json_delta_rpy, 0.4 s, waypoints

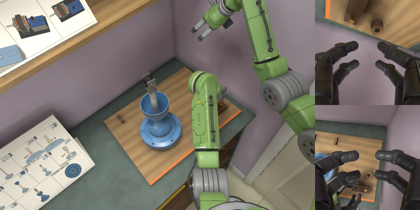R 612 -293 1241, 57 8 -82, 14 -99 0, 23, tips 18 -19 131, 18 19 131, -18 19 130, -18 -19 130. L 491 -246 1023, 24 -52 -82, 91 42 0, 30, tips 19 23 147, 18 -23 147, -18 -23 147, -18 23 147. Base. Camera 130 231 1786, 50 -28 -82, -63 -77 -12

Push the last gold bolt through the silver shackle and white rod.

{"right": {"position": {"x": 0.1, "y": -0.1, "z": 0.0}, "thumb": {"thumb_x": 0.0, "thumb_y": 0.1, "thumb_z": 0.0}, "index": {"index_x": 0.0, "index_y": -0.3, "index_z": 0.2}, "middle": {"middle_x": 0.0, "middle_y": 0.3, "middle_z": 0.1}, "ring": {"ring_x": 0.0, "ring_y": -0.3, "ring_z": 0.1}}, "left": {"position": {"x": -25.2, "y": -51.9, "z": -80.1}, "rotation": {"roll": 1.0, "pitch": 0.2, "yaw": 3.0}, "thumb": {"thumb_x": 0.0, "thumb_y": 0.2, "thumb_z": 0.0}, "index": {"index_x": 0.0, "index_y": 0.5, "index_z": 0.3}, "middle": {"middle_x": 0.0, "middle_y": -0.3, "middle_z": 0.1}, "ring": {"ring_x": 0.0, "ring_y": 0.3, "ring_z": 0.1}}, "base": {"forward": 0.1, "left": 0.0, "turn_left": 0.0}}
